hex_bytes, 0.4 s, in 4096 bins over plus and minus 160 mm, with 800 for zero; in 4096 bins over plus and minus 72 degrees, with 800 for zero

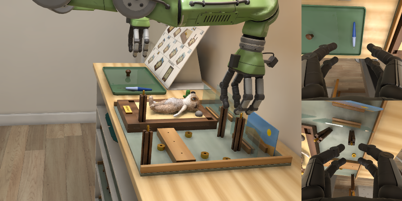R 246 318 872, -8 100 -4, 43 0 -90, 29, tips 18 -22 147, 18 22 147, -18 22 146, -18 -22 146. L -30 294 1347, -1 100 -1, 24 -1 -97, 65, tips 19 41 147, 18 -40 147, -18 -40 147, -18 40 147. Base. Camera 455, 2 34 94, 100 -7 0

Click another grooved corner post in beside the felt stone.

8267F59CB80A7FC85AC508008008008008008008008008008008008008008008008008008007CD800800800800800800800800800800800800800800800
